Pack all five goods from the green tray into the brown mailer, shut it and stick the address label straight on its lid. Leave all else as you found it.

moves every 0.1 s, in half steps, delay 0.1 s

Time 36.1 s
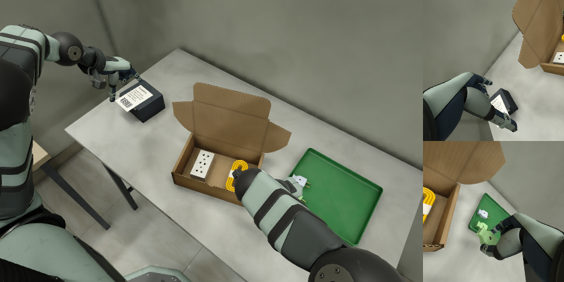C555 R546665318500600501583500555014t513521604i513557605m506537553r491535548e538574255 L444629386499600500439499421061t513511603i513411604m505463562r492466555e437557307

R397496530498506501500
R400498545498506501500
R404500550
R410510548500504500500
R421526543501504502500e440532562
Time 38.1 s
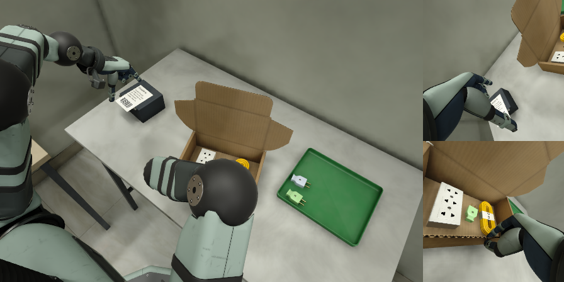C555 R509677334502600501587498549000t511530603i515544603m506538552r491536547e508581285 L444629386499600500439499421061t513511603i513411604m505463562r492466555e437557307

Ri500502500
Rt501500499
R501498497t500498500i499503501
Rt501492500i499508501m500500502r500499502
Rt501488502i499513502m500498503r500498505
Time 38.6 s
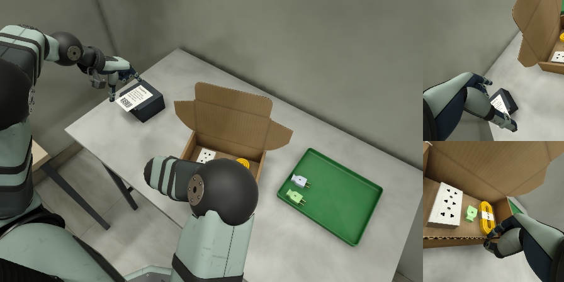C555 R509677334502600501587498549002t511528603i514547603m506538552r491536547e508581285 L444629386500600500439499421061t513511603i513411604m505463562r492466555e437557307

Rt501486502i499517502m500499506r500498505
Rt501489501i499513501r500498505
Ri499508500m500500505r500499504
Rm500500504r500500503
Ri500502500
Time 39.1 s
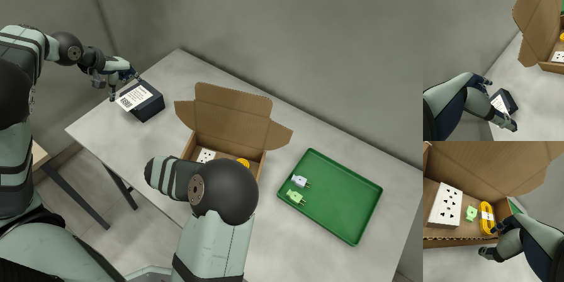C555 R509677334502600501587498549025t513513604i513565605m506537560r491533554e508581285 L444629386499600500439499421061t513511603i513411604m505463562r492466555e437557307

Rm500500502r500500501
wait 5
R501498497
R501488497
R501474497
R502454496
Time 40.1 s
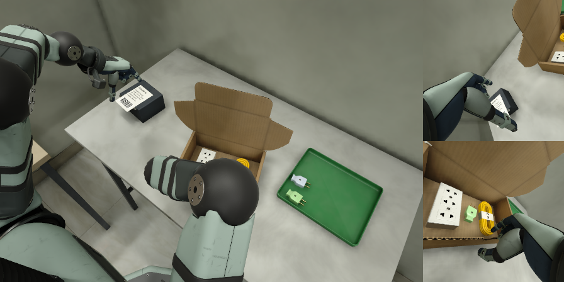C555 R509676334502600501587498549027t513512604i513567605m506537562r491533555e508580285 L444629386499600500439499421061t513511603i513411604m505463562r492466555e437557307

R509436496500498500500
R543446500500490500500
R583472505500482500500
R605490507498478501500
R613498507500478500500
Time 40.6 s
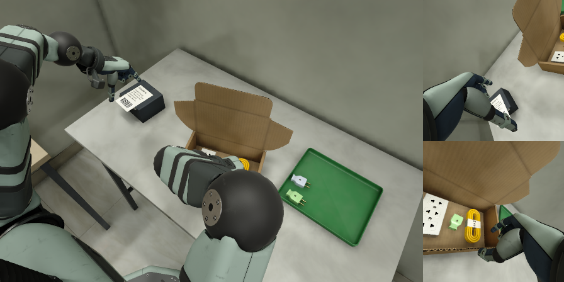C555 R518664335502600502583498555027t513512604i513567605m506537562r491533555e516573275 L444629386500600500439500421061t513511603i513411604m505463562r492466555e437557307

R610498506500476500500e584518453
R607496505500476500500
R607500505500476500500
R607506508502476499500
R603520513502476499500
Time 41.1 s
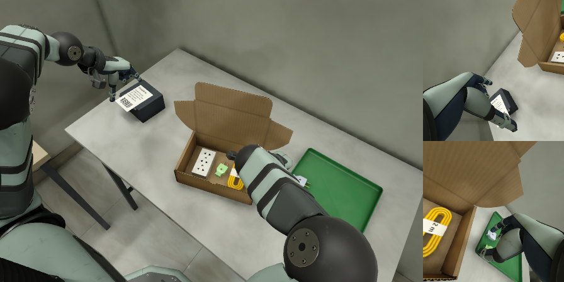C555 R548664338500600501569499572027t513512604i513567605m506537562r491533555e537577263 L444629386499600500439499421061t513511603i513411604m505463562r492466555e437557307

R599532518500476500500
R582536518500480500500
R562532514502484499500
R534518508502490499500
R511504502
